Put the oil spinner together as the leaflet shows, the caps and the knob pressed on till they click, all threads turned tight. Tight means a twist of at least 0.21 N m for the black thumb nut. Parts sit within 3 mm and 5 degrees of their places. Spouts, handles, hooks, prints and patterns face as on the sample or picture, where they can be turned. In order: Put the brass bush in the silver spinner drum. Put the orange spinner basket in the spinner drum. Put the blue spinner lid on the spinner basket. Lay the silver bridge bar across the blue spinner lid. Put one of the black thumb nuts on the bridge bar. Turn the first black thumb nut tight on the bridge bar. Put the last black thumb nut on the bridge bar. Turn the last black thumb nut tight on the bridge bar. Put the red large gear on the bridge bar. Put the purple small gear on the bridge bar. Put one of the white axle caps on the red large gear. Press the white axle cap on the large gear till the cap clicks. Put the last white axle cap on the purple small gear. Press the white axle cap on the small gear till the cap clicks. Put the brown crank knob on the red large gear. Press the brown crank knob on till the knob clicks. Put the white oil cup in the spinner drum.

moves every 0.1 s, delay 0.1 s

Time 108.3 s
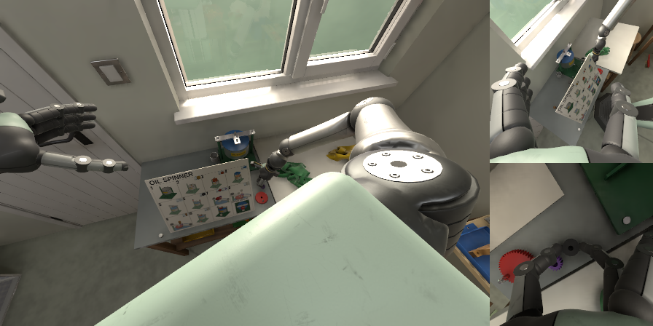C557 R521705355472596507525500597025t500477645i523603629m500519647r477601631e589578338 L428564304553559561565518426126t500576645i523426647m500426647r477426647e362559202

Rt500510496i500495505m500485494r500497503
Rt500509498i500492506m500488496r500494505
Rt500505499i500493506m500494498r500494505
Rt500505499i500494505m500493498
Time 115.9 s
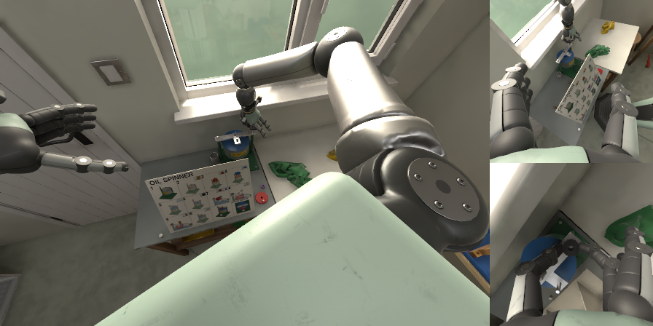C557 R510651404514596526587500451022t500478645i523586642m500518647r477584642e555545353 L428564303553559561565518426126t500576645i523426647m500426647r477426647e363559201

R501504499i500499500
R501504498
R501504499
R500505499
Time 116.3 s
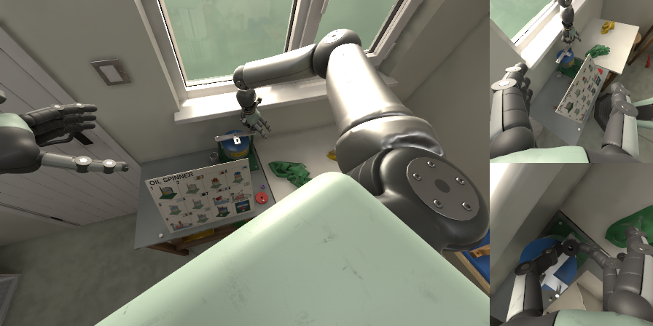C557 R510653404514596526587500451022t500479645i523585642m500518647r477584642e555546353 L428564303553559561565518426126t500576645i523426647m500426647r477426647e363559201

R500505499
R500504499
R500504499e498509501
R500504499e500510500
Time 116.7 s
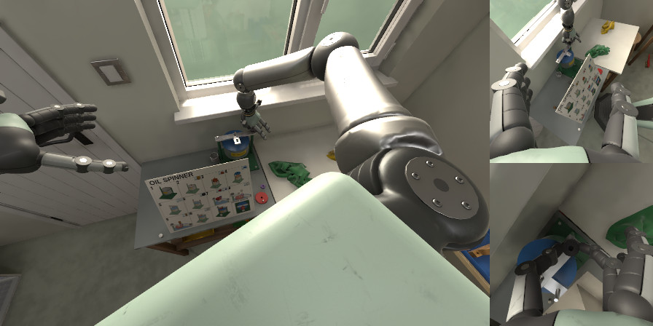C557 R510655404514596526587500451022t500479645i523585642m500518647r477584642e554547353 L428564303553559561565518426126t500576645i523426647m500426647r477426647e362559201

R500504499i500499500m500491497e498508500
R500499499t500505499i500498501m500489497r500499501e497501501
Rt500505498i500496502r500497502
Ri500496502r500495502
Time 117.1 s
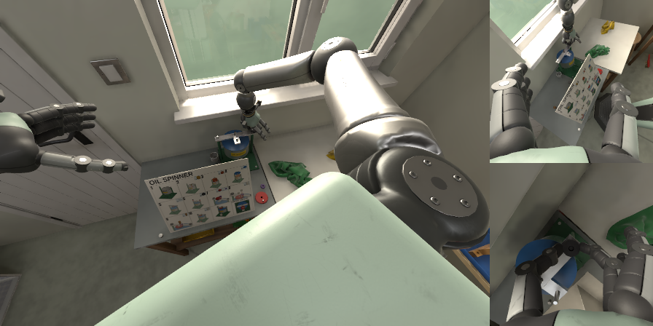C557 R510656404514596526587500451022t500479645i523584642m500519646r477584642e555550353 L428564303553559561565518426126t500576645i523426647m500426647r477426647e362559202

Ri500496502m500488496
Ri500497502r500497501
hold
R500499499500501500500t500507498m500486495
R499499500499507499500t500511496i500501500m500480492r500501500
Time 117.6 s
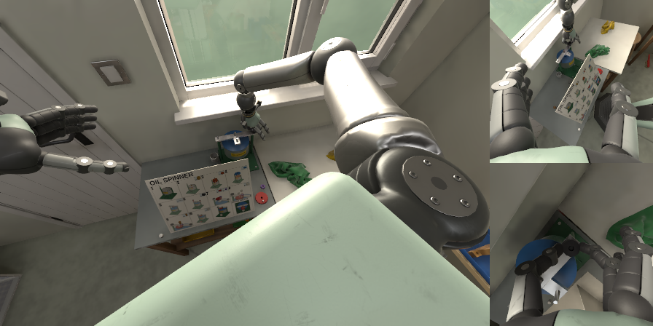C557 R510656404514596526587500450022t500479644i523579645m500519646r477579644e554550353 L428564303553559561565518426126t500576645i523426647m500426647r477426647e362559201

R499499500499515497500t500515494i500500499m500474488
R498499500503523493500t500516494i500499500m500473488r500499501
R497499499508529490500t500515494m500474488
R497499500508533491500m500475489
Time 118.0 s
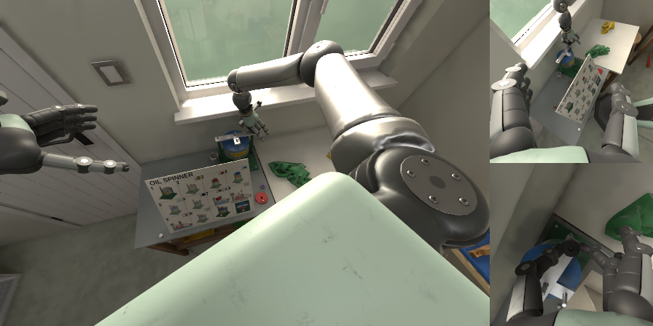C557 R510656404524594522575496434020t500480644i523578645m500518646r477580644e546552353 L428564303553559561565518426126t500576645i523426647m500426647r477426647e362559201

R498499501505534494500t500514495
R499499500502523497500t500513495
R500499499501509499500
Rm500476490
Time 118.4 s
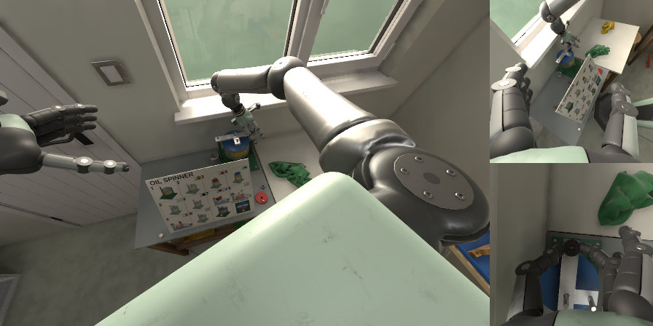C557 R510656405541590514540496408020t500481644i523578645m500518646r477578645e528559350 L428564303553559561565518426126t500576645i523426647m500426647r477426647e363559201

Rt500512496
Rt500510497m500481493
R500499498500497500500t500504499m500492498
R501498498500494500500t500500499m500501500
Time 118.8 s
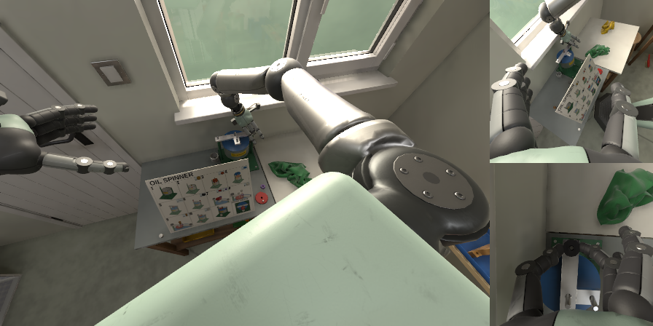C557 R510656405542590514538497408020t500480644i523578645m500518646r477578645e527559350 L428564303553559561565518426126t500576645i523426647m500426647r477426647e362559201

R501498498500490500500t500499500
R501498498499485502500
R503497498494473507500t500499500m500500499
R505497498489460512500t500498500m500502500
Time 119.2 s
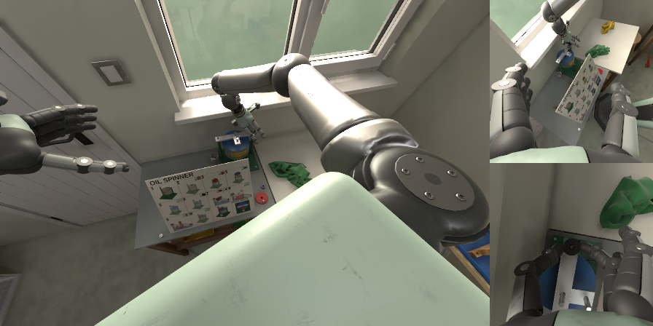C557 R510656404539590520552496414025t500479644i523578645m500521647r477578645e533556352 L428564303553559561565518426126t500576645i523426647m500426647r477426647e363559201

R506497498490452510500t500497499m500502499e554481502 Le500501503
R505499498495449504500t500498500
R503500498498448501500i500508496m500502500r500508496e540494496
R503500499499447501500i500516491m500501500r500514492
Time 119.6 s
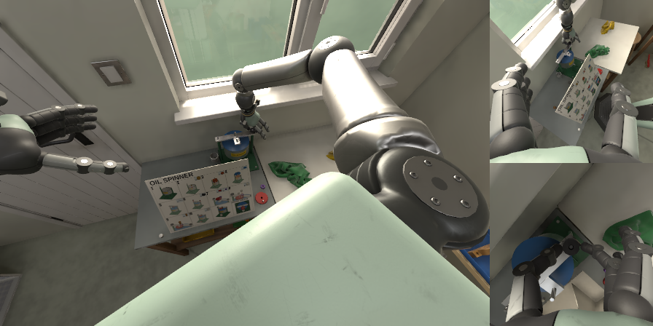C557 R510656404511596526597496475029t500476644i523578645m500523646r477578645e559548353 L428564303553559561565518426126t500576645i523426647m500426647r477426647e362559201

R504500501500447501500t500499500i500516491r500514492
R503501502500449500500i500514491r500513491
R502501501500468500500t500499500i500510493r500511492
R501500500500487500500i500507494r500509493
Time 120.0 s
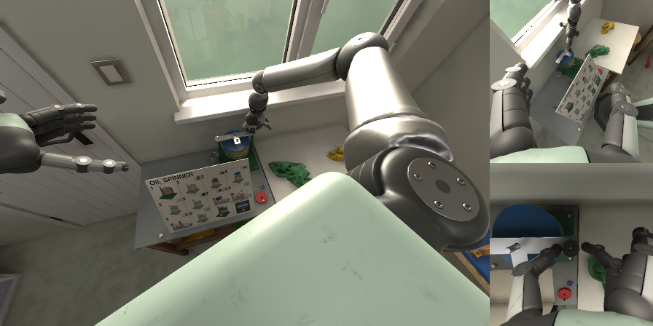C557 R511656404492596527591496541030t500476644i523595636m500524646r477593637e570546350 L428564303553559561565518426126t500576645i523426647m500426647r477426647e362559201

Rt500499501r500506495
Ri500503497
hold
Rr500501499
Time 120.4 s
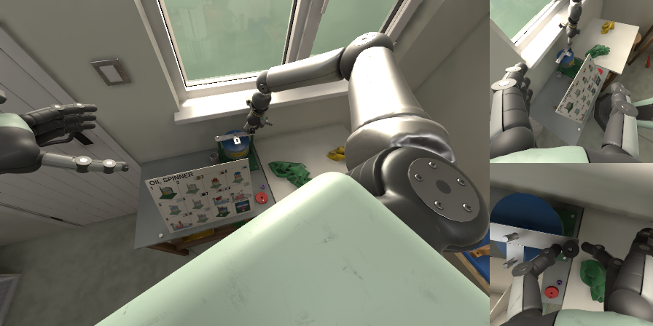C557 R511656405489596526586496551031t500475645i523599632m500524646r477601630e571546350 L428564303553559561565518426126t500576645i523426647m500426647r477426647e363559201

hold
R501498498
Ri500504496
hold
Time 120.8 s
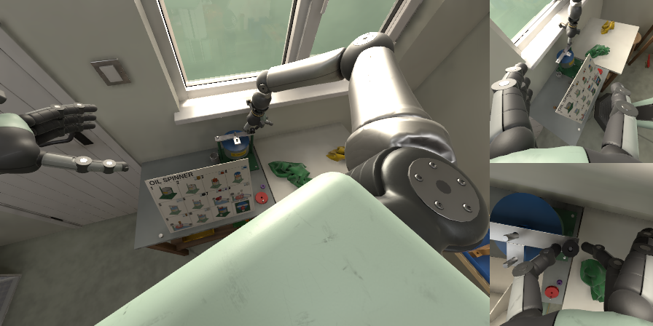C557 R511656404489596526586496551032t500474645i523600632m500524646r477602629e571546350 L428564303553559561565518426126t500576645i523426647m500426647r477426647e362559201

R501499499
hold
R501499499500501501500t500504500i500503497m500497500
R501500499500504501500t500505500m500496500
R501501498500508500500t500505500m500496500
R500501498500512500500t500502500i500503497m500499500e495509502
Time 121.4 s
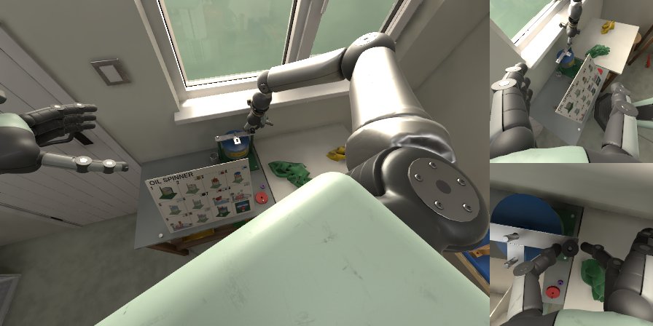C557 R511656404489596526587497549028t500476645i523600632m500522646r477602629e572546350 L428564303553559561565518426126t500576645i523426647m500426647r477426647e362559201

R500500498500521500500t500507497i500502499m500491497r500498502
R500500497500537500500t500514494i500499501m500481492r500495504
R498499498500548499500t500520491i500496503m500473487r500494505
R497499499500552499500t500519492i500494505m500475488r500494505
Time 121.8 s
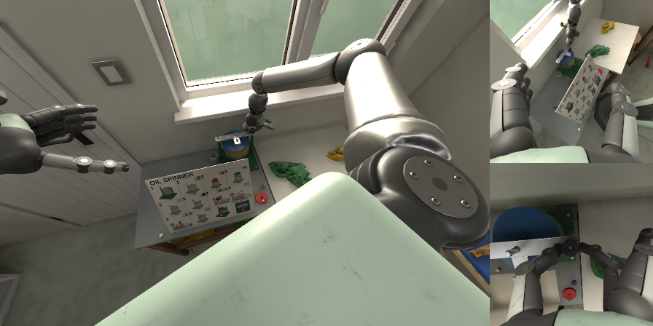C557 R511657404501596527600497507021t500479644i523599632m500517645r477599632e564551352 L428564303553559561565518426126t500576645i523426647m500426647r477426647e362559201

R497498499502552499500t500520492i500494505m500474488r500494505
R497498500505551497500t500519493i500494505r500493505e451508503
R497498500506549494500i500495504r500493505
R499499500507546491500t500517494i500496503m500476490r500493504e432509495
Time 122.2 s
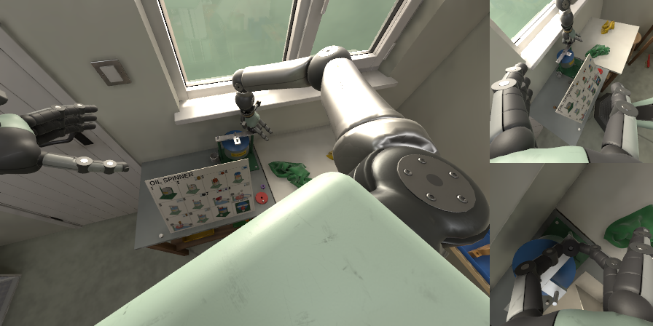C557 R510657404520595523582496443020t500480644i523593637m500518645r477593637e551554353 L428564303553559561565518426126t500576645i523426647m500426647r477426647e363559201

R500499501508540490500t500511496i500497502m500484494r500493504e429509490
R500497501505523493500t500509497m500488496r500493504
R501497500502508498500t500508498m500488496r500493504
Rt500509497m500486495r500494503
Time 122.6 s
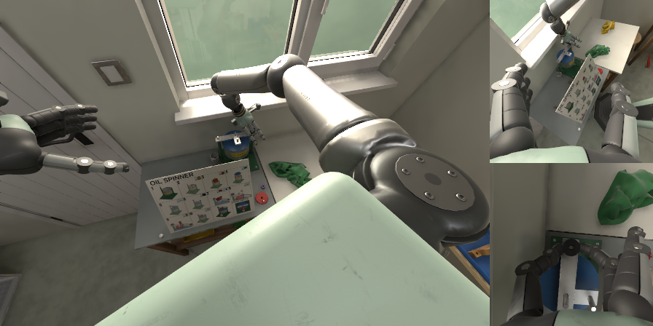C557 R510657404542590514539496408021t500480644i523588640m500519646r477584642e528558350 L428564303553559561565518426126t500576645i523426647m500426647r477426647e364559201

Rt500508498m500487496
Rt500506498m500491497r500499500
R502498499501497500500t500502499m500497499r500502499
R502498499501494500500t500499500m500501500
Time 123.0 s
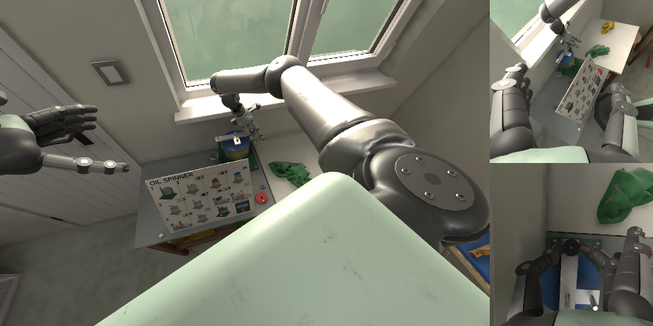C557 R510657404541590514539496408022t500479645i523588641m500519646r477579644e528557350 L428564303553559561565518426126t500576645i523426647m500426647r477426647e363559201

R502497498500490500500
R502498498498483502500t500499500
R503498498493470509500t500499500m500501500e541481507 Le500502502
R504498498489458513500t500497500m500503500
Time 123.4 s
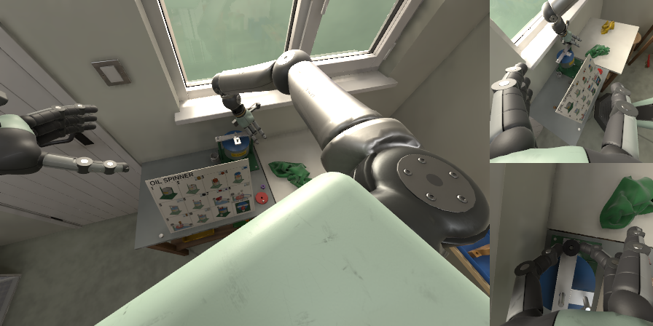C557 R510656404538590520553496415025t500478645i523588641m500520646r477581644e533554352 L428564303553559561565518426126t500576645i523426647m500426647r477426647e363559201

R505498497490451509500e556488502
R504499497496448503500e547497498
R503500498499447501500e543501496
R503500499500448501500i500503498r500504498
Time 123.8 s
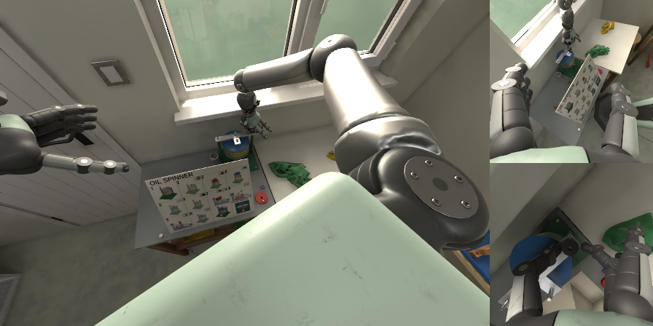C557 R510656404512596525595496469030t500475645i523588641m500523646r477581644e556548353 L428564303553559561565518426126t500576645i523426647m500426647r477426647e362559201

R503501500500447501500i500505496r500508495
R503502501500452500500i500507495r500511494
R502501501500471500500i500507494r500511493
Ri500507494r500510493
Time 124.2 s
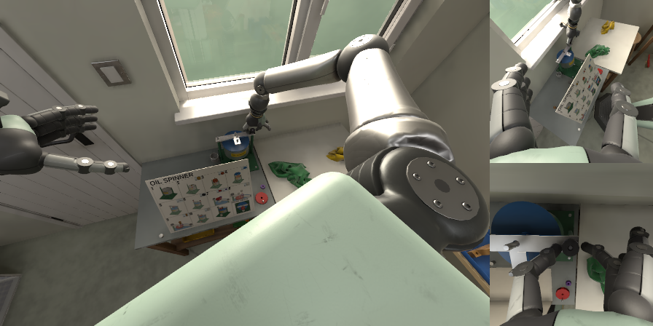C557 R511657404491596526590496543031t500475645i523592638m500523646r477588640e570547350 L428565303553559561565518426126t500576645i523426647m500426647r477426647e362559201

Rr500504496
R500499498500500500500i500504497
Rt500499500i500503498r500504497
R501499499i500504497
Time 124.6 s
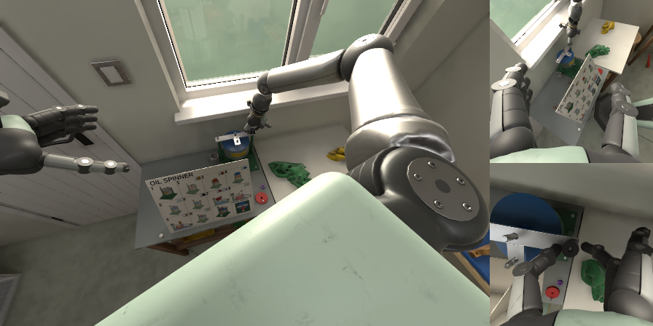C557 R511657404489596525586497551030t500475645i523595636m500523646r477594637e572547350 L428565303553559561565518426126t500576645i523426647m500426647r477426647e363559201

hold
Rt500501500i500505495m500499500r500507494
R500499498500502500500t500504500m500496500
R500499498500504500500t500505500m500495500
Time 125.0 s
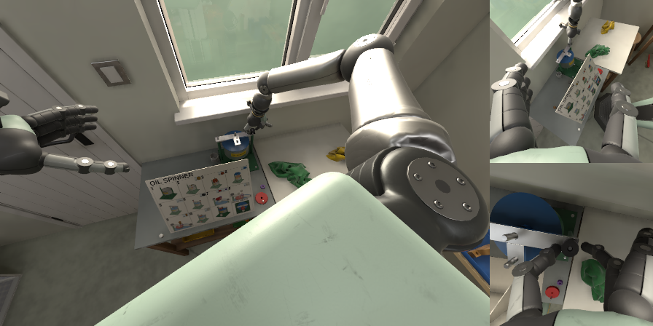C557 R511657404489596525586497551031t500475645i523599632m500523646r477598633e572547350 L428565303553559561565518426126t500576645i523426647m500426647r477426647e362559201

R500499498500508500500e498508501
R500499498501514500500t500503499m500496498
R500499498500528500500t500509497i500502498m500486495r500498502
R498499498500543500500t500516494i500499501m500476489r500495505
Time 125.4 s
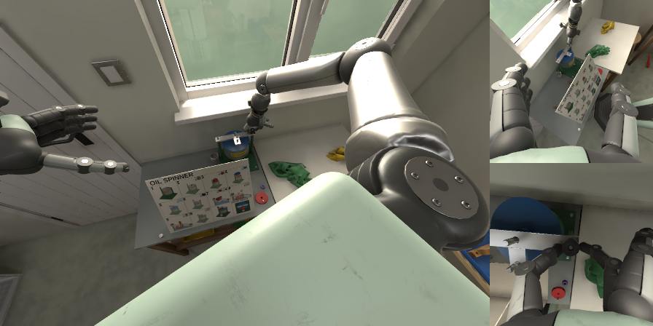C557 R511657404492596527592497539024t500478645i523598633m500519646r477602629e572549350 L428564303553559561565518426126t500576645i523426647m500426647r477426647e363559201

R497499499500551499500t500519492i500496503m500473487r500492507
R497499499501553499500t500521492i500495504m500473488r500493506
R497499500503552498500t500520492i500495504r500494505e453508505
R497498500505551496500i500494504r500494504
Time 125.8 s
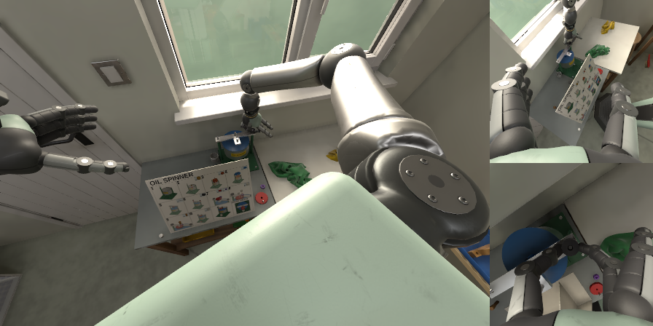C557 R511657404511596525596497471020t500479644i523594636m500517645r477596635e559553353 L428564303553559561565518426126t500576645i523426647m500426647r477426647e363559201

R498499500507548493500i500496502m500473487r500495503
R500500501508547490500t500517493i500497502m500474488r500497502e425512493
R500498501507533491500i500496502m500475489r500495503
R501497500504515495500t500516494i500494503m500476490r500494503
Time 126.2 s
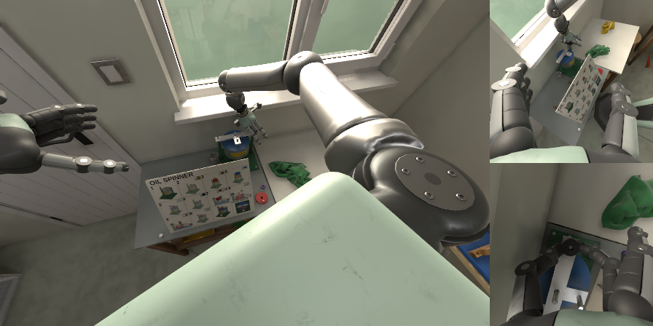C557 R510657404536592516551495414020t500480644i523589640m500517646r477589639e534557352 L428564303553559561565518426126t500576645i523426647m500426647r477426647e363559201

Ri500496502m500476489r500496502
Ri500496502r500496502
Rt500515495i500496502m500478491r500496502
R502498500500498500500t500507498i500498501m500489497r500498501
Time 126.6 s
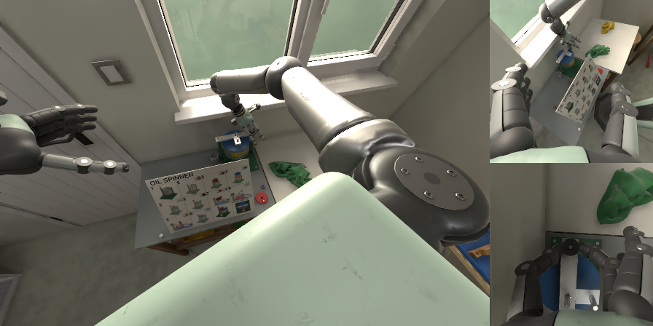C557 R510657404542590514539496408020t500480644i523583643m500517646r477584642e528558350 L428564303553559561565518426126t500576645i523426647m500426647r477426647e363559201

R502497499500496500500t500500499i500502499m500500501r500501499
R502497499500492500500t500499500m500501500e506492501
R502497499500487501500i500502499r500502499
R503498498496477506500t500499500m500500499
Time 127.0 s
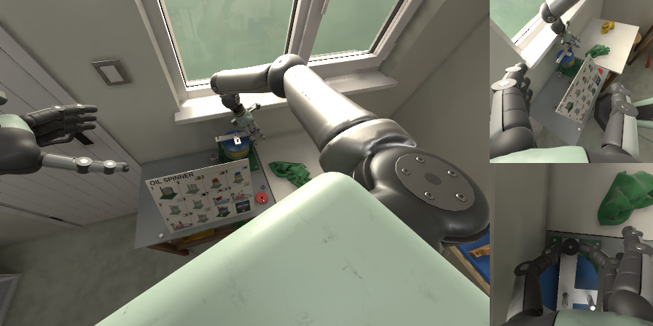C557 R510656404541590516544496410024t500478645i523583643m500519647r477583643e529556351 L428564303553559561565518426126t500576645i523426647m500426647r477426647e363559201

R504498498490463512500t500499500m500501500
R505498497489454511500t500497500m500502500
R505499497494449506500m500502499e549492500
R503500497498447502500t500498499e545499497
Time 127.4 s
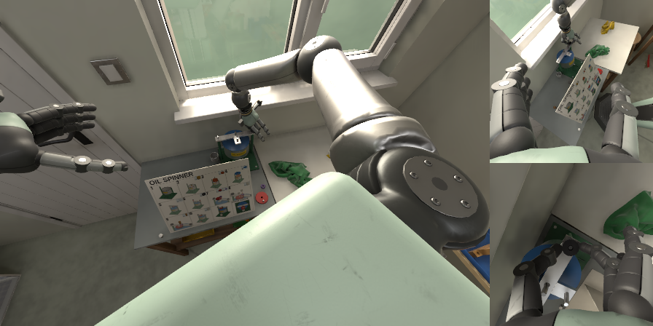C557 R510655404517596523587496451028t500476645i523583643m500521647r477584642e554547353 L428563303553559561565518426126t500576645i523426647m500426647r477426647e362558201

R503500498500448501500t500500499m500501500e541501495
R503500499500448500500i500504498m500502501r500503498
R503501501500447500500t500501501i500511493r500511493
R502501501500461501500t500500501i500513492r500513491
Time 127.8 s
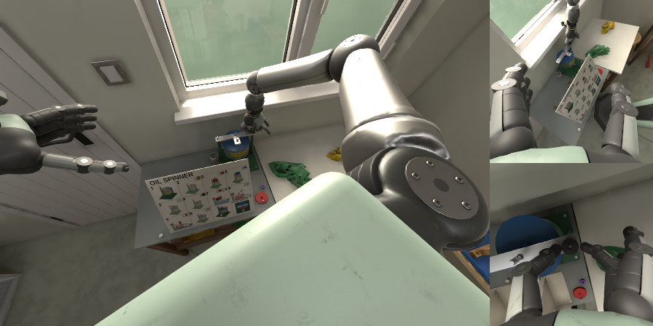C557 R511656404496596528596496527030t500475644i523585642m500523646r477585641e570547351 L428564303553559561565518426126t500576645i523426647m500426647r477426647e363559201

R501500500500482501500i500512492r500512491
R500500499i500509493r500509493
hold
Rt500499500i500503497
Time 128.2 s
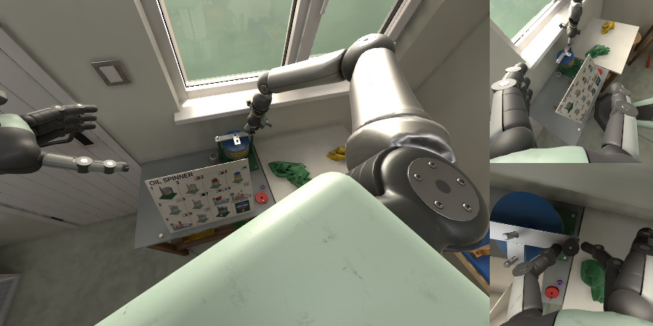C557 R511656404488596526586497551030t500475645i523599633m500523647r477600631e572547350 L428564303553559561565518426126t500576645i523426647m500426647r477426647e362559202

Rt500499500i500504496m500499500r500502498
R501499499500502500500t500503500m500496500
R501499499500505499500t500504500m500495500
R500500499500509499500
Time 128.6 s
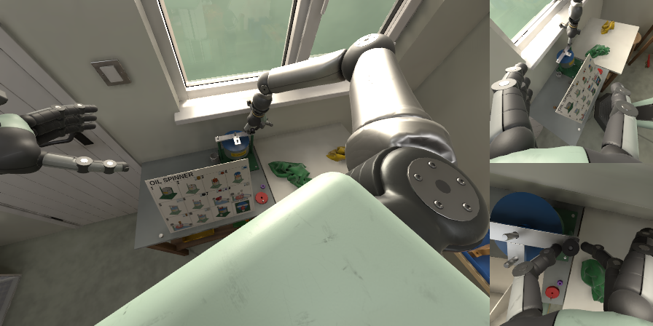C557 R511656404489596526587497550029t500475645i523599633m500522647r477602630e572547350 L428564303553559561565518426126t500576645i523426647m500426647r477426647e362559202

R500500499500513500500t500501500i500504497m500498499
R499500498500524500500t500506498i500502498m500490496r500498502
R498499498500540499500t500513495i500499501m500479491r500496503
R497499499500549499500t500519492i500494505m500472486r500494505
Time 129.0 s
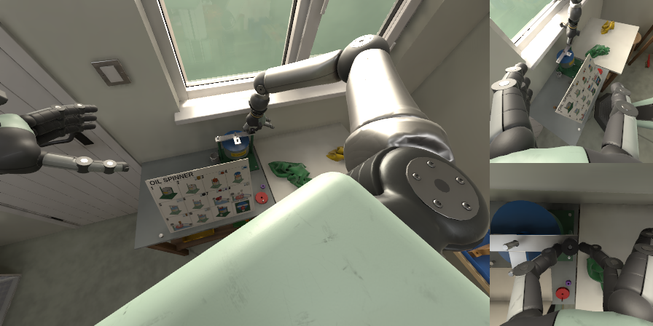C557 R511656404495596527596497529023t500478645i523601631m500519646r477602629e569548351 L428564303553559561565518426126t500576645i523426647m500426647r477426647e362559202

R497499500501553499500i500494505m500473487r500494505
R497498500503552498500t500519493i500493505m500472487r500494505
R497498500505552497500i500494505r500493505
R497498501507550494500i500494504r500493504
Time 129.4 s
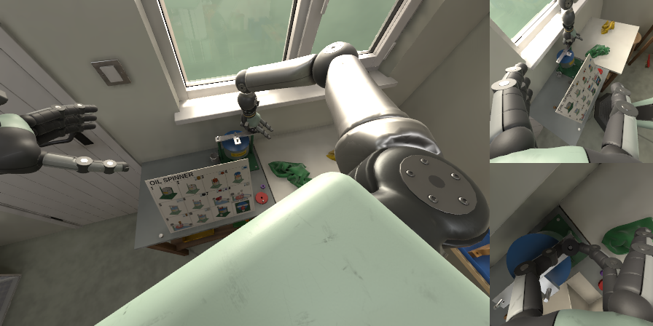C557 R510657404519596523585496448020t500480644i523593637m500517646r477595635e550554353 L428564303553559561565518426126t500576645i523426647m500426647r477426647e363559202

R499499501508546490500t500516494i500493504m500475488r500493504e429511493
R500499501507536490500t500515494m500476489r500493504e430507489
R501497501505520494500t500512496i500494503m500480492r500494504
R502497500502506498500t500510496i500494503m500482493r500494503
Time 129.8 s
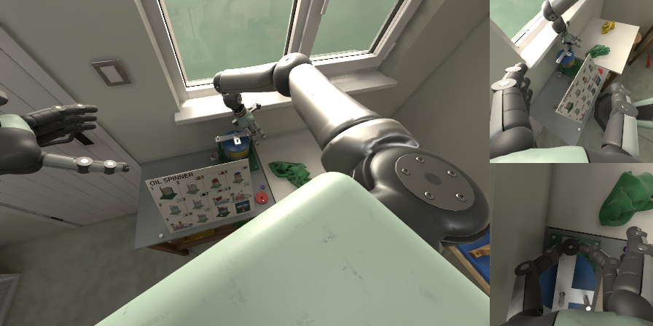C557 R510657404540591514543495410020t500480644i523586641m500517646r477587640e529557351 L428564303553559561565518426126t500576645i523426647m500426647r477426647e363559201

Rt500512496i500494503m500480492r500494503
Rt500514495i500495502m500477490r500494503
R502498500500499500500t500509497i500498501m500486495r500498501
R502497500500497500500t500501499i500502499m500498499r500502499
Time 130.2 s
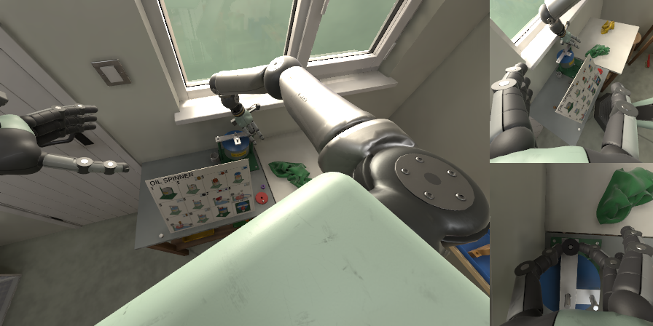C557 R510657404542590513538496408021t500479644i523580644m500517646r477580644e526558350 L428564303553559561565518426126t500576645i523426647m500426647r477426647e363559201

R502497499500493500500t500499500i500504498m500501500r500504498
R502497499500489501500
R503498498498481504500t500499500m500500499
R504498498492467510500t500499500m500501500
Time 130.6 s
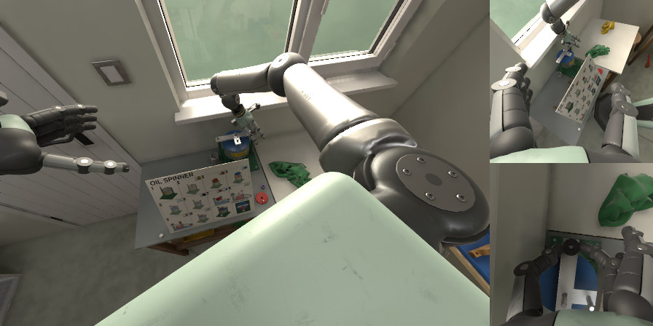C557 R510656404540590517547496412024t500478644i523582643m500520647r477582643e530556351 L428564303553559561565518426126t500576645i523426647m500426647r477426647e363559201

R504497498489456512500t500497500m500502500
R505498497491450508500t500497500m500502500e553487501
R504500497496447503500e546495498
R503500498499447501500e543502496
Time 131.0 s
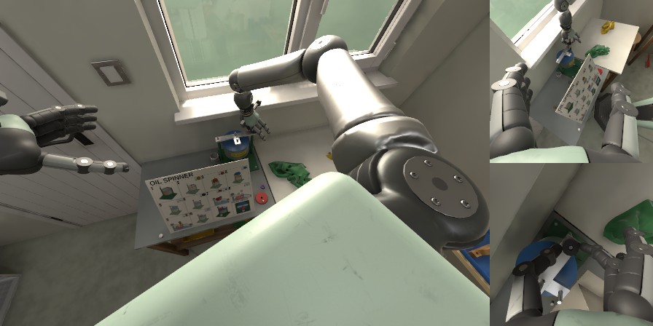C557 R510655404517596523588496453028t500476644i523583643m500521646r477583642e551548353 L428564303553559561565518426126t500576645i523426647m500426647r477426647e362559201

R502500499500448501500i500507496m500502500r500508496
R503502500500447501500t500501500i500512493r500513492
R503501501500455501500i500513492r500515490
R502500500500475500500t500500501i500512492r500511492
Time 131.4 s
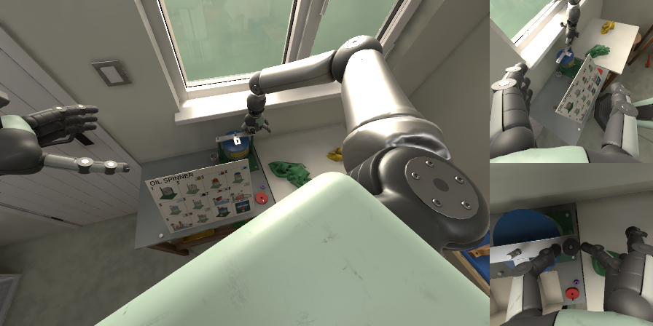C557 R511657404493596527592496538031t500475644i523591638m500523646r477591638e571548350 L428565303553559561565518426126t500576645i523426647m500426647r477426647e363559201

Ri500508493r500508494
Rr500504497
hold
hold
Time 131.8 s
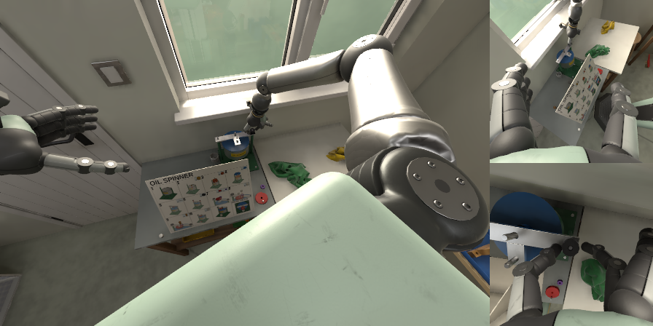C557 R511657404490596525586496550031t500475645i523600631m500524646r477601630e571547350 L428565303553559561565518426126t500576645i523426647m500426647r477426647e362559201

R501500500500502501500t500503500i500502499m500498500r500501499
R501500500500505501500t500505500i500502499m500495500
R500500499500510500500t500505500
R500500499500516499500t500502500m500499500e492510503
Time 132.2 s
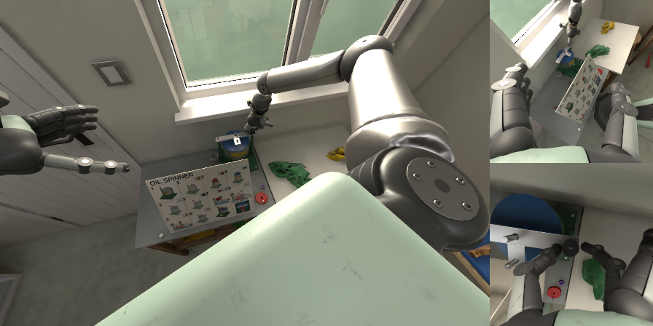C557 R511657404489596526588497547028t500477645i523603629m500522646r477602630e572548350 L428565303553559561565518426126t500576645i523426647m500426647r477426647e362559201

R499500498500530499500t500505498i500499501m500494498r500499501
R499500498500545499500t500512495i500496503m500483493r500495504
R497500500501552499500t500519492i500493506m500473487r500494505
R497499500501553499500t500519492m500473487r500494505
